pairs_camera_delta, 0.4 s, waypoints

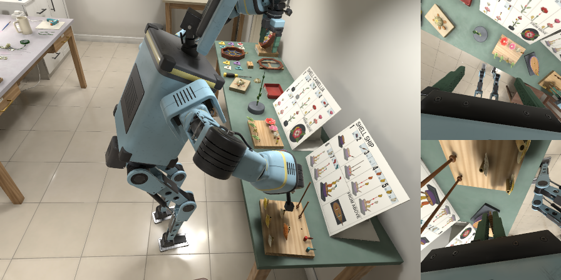R 257 174 984, 6 30 95, -96 27 -2, 10. L 263 -438 1194, -8 74 66, 33 65 -69, 110. Base. Camera 890, 8 -74 -66

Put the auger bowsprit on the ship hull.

R: position x=-3 y=-40 z=+72 rotation rx=+14.0 ry=+14.6 rz=+5.8 grip=-10 | L: position x=+0 y=+0 z=+0
